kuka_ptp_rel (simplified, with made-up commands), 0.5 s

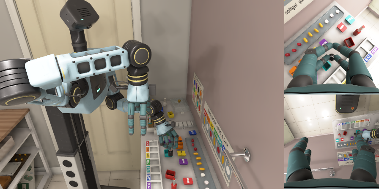R joints -2 122 23 118 -53 91 126, 364 -306 456, 0 0 -100, 0 100 0, 112, tips 19 -66 131, 19 66 131, -19 66 131, -19 -66 131. L joints 5 -8 -33 98 -1 -72 85, 474 -53 116, 46 -34 -82, -60 -80 -1, 0, tips 18 8 131, 19 -4 131, -19 -12 131, -19 13 131. Torso joints 865. Base. Camera 468 -841 831, -15 87 -46, 99 14 -5

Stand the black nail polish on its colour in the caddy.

R: PTP_REL {A1 0.02, A2 -0.04, A3 -0.03, A4 -0.12, A5 -0.01, A6 0.09, A7 -0.11}
L: PTP_REL {A1 -8.91, A2 12.99, A3 10.53, A4 19.97, A5 12.24, A6 -6.69, A7 -6.46}
